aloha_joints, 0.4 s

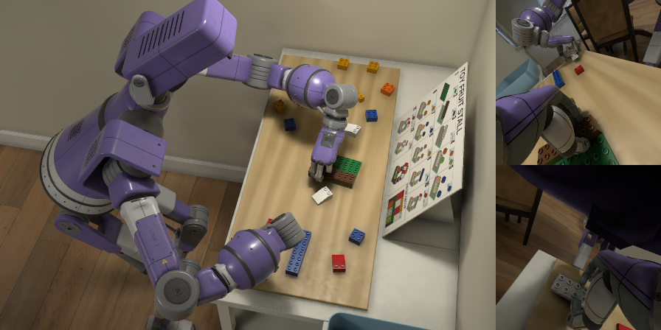R joints 86 62 -65 111 107 -105 -112, 341 -253 20, 0 0 -100, -95 30 0, 16, tips 18 25 107, 17 66 108, 7 44 64, -10 41 57. L joints 86 24 -46 82 86 -92 -62, 518 47 39, 0 0 -100, 29 96 0, 27, tips 15 -24 124, 23 -66 125, 6 -66 125, -10 -43 56. Torso joints 353. Base. Camera 507 -1076 1498, -10 61 -79, 99 10 -5
[1.505, 0.419, -0.808, 1.429, 1.501, -1.603, -1.079, 0.28, 0.015, -0.024, 0.124, 0.023, -0.066, 0.125, 0.006, -0.066, 0.125, -0.010, -0.043, 0.056, 1.500, 1.083, -1.126, 1.939, 1.861, -1.838, -1.962, 0.16, 0.018, 0.025, 0.107, 0.017, 0.066, 0.108, 0.007, 0.044, 0.064, -0.010, 0.041, 0.057, 0.353, 0.000, 0.000, 0.000]

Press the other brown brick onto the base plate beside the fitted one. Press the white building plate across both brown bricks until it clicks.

[1.530, 0.423, -0.794, 1.442, 1.514, -1.627, -1.049, 0.35, 0.015, -0.020, 0.124, 0.024, -0.071, 0.125, 0.006, -0.071, 0.125, -0.010, -0.042, 0.057, 1.570, 0.934, -1.069, 1.844, 1.925, -1.731, -1.582, 0.01, 0.018, 0.030, 0.105, 0.018, 0.059, 0.105, 0.007, 0.045, 0.063, -0.010, 0.042, 0.056, 0.353, 0.000, 0.000, 0.000]
